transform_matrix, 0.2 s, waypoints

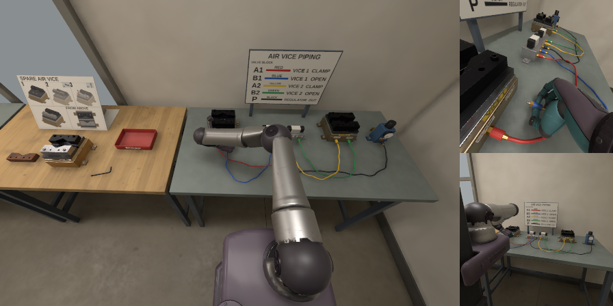R 645 188 20, 39 0 -92, 1 -100 0, 2, tips 18 34 106, 18 57 108, 7 45 62, -10 44 55, -22 42 50. Base. Head 2 54. Camera 17 157 822, 59 2 -81, 3 -100 0
matrix: 0.921 0.005 0.389 0.645 0.004 -1.000 0.005 0.188 0.389 -0.003 -0.921 0.020; gripper: 0.002; thumb: 0.018 0.034 0.106; index: 0.018 0.057 0.108; middle: 0.007 0.045 0.062; ring: -0.010 0.044 0.055; little: -0.022 0.042 0.050
base: 0.000 0.000 0.000
head: 0.035 0.943

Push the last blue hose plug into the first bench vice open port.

matrix: 0.921 0.006 0.389 0.655 0.004 -1.000 0.005 0.188 0.389 -0.003 -0.921 0.017; gripper: 0.000; thumb: 0.018 0.039 0.103; index: 0.020 0.051 0.105; middle: 0.007 0.045 0.063; ring: -0.010 0.043 0.056; little: -0.021 0.042 0.050
head: 0.023 0.942
